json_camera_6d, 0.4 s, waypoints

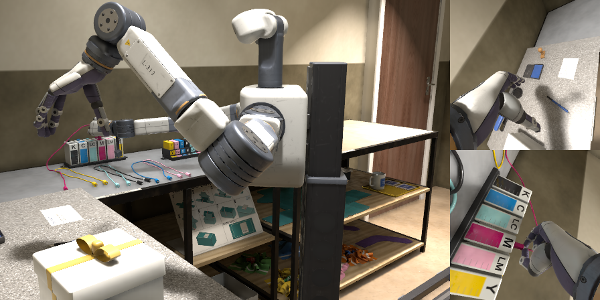R -546 -77 1827, -26 1 97, -96 -9 -26, 0, tips 16 38 106, 19 54 109, 6 45 62, -10 43 56, -22 42 51. L -290 -39 829, 0 98 22, 99 2 -11, 96, tips 15 12 123, 21 -106 124, 4 -106 125, -13 -107 122, -28 -104 102. Base. Camera 458, 0 -98 -22
{"right": {"position": [-0.546, -0.077, 1.827], "rotation": [-0.083, 0.996, -0.037, -0.962, -0.090, -0.257], "gripper": 0.000, "thumb": [0.016, 0.038, 0.106], "index": [0.019, 0.054, 0.109], "middle": [0.006, 0.045, 0.062], "ring": [-0.010, 0.043, 0.056], "little": [-0.022, 0.042, 0.051]}, "left": {"position": [-0.290, -0.039, 0.829], "rotation": [0.114, -0.219, 0.969, 0.993, 0.023, -0.112], "gripper": 0.096, "thumb": [0.015, 0.012, 0.123], "index": [0.021, -0.106, 0.124], "middle": [0.004, -0.106, 0.125], "ring": [-0.013, -0.107, 0.122], "little": [-0.028, -0.104, 0.102]}, "base": [0.000, 0.000, 0.000]}

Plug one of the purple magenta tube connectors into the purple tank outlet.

{"right": {"position": [-0.546, -0.078, 1.827], "rotation": [-0.082, 0.996, -0.037, -0.963, -0.089, -0.256], "gripper": 0.002, "thumb": [0.018, 0.032, 0.107], "index": [0.018, 0.062, 0.108], "middle": [0.006, 0.044, 0.071], "ring": [-0.010, 0.040, 0.063], "little": [-0.021, 0.040, 0.057]}, "left": {"position": [-0.290, -0.039, 0.829], "rotation": [0.114, -0.219, 0.969, 0.993, 0.023, -0.112], "gripper": 0.096, "thumb": [0.015, 0.012, 0.123], "index": [0.021, -0.106, 0.124], "middle": [0.004, -0.106, 0.125], "ring": [-0.013, -0.107, 0.122], "little": [-0.028, -0.104, 0.102]}, "base": [0.000, 0.000, 0.000]}
